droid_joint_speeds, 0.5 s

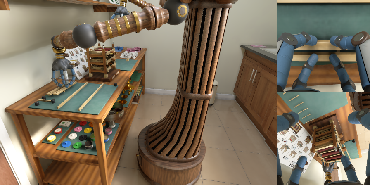R joints 88 86 -67 119 105 -99 -72, 518 -458 1179, 12 23 -97, -28 94 19, 140, tips 0 -80 179, 79 0 179, 0 79 179, -79 0 179. L joints 28 77 -96 73 77 -84 -1, 794 152 852, -1 6 -100, -67 74 5, 46, tips 0 33 179, 33 0 179, 0 -32 179, -32 0 179. Torso joints 334. Base. Camera 165 1143 1302, 10 -89 -44, -99 -11 0

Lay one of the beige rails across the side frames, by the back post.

[0.00, 0.00, 0.00, 0.00, 0.00, 0.00, 0.00, 0.28, 0.000, 0.000, 0.000, 0.000, 0.000, 0.000, 0.000, 0.000, 0.000, 0.000, 0.000, 0.000, -0.02, -0.04, -0.02, -0.06, -0.02, 0.04, -0.02, 0.77, 0.000, 0.000, 0.000, 0.000, 0.000, 0.000, 0.000, 0.000, 0.000, 0.000, 0.000, 0.000, -0.003, 0.000, 0.000, 0.000]
